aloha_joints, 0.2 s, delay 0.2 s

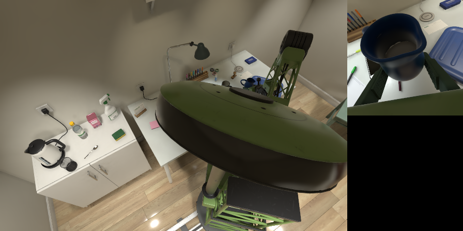R joints 11 58 118 135 52 3, 899 -30 180, 69 43 -59, 53 -85 0, 72. Torso joints 816. Base. Camera -308 263 1415, 53 18 -83, 23 -97 -7
[0.195, 1.018, 2.062, 2.354, 0.900, 0.049, 0.69, 0.816, 0.000, 0.000, 0.000]

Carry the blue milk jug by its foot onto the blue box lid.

[0.194, 1.017, 2.065, 2.359, 0.903, 0.045, 0.60, 0.816, 0.016, -0.016, -0.057]
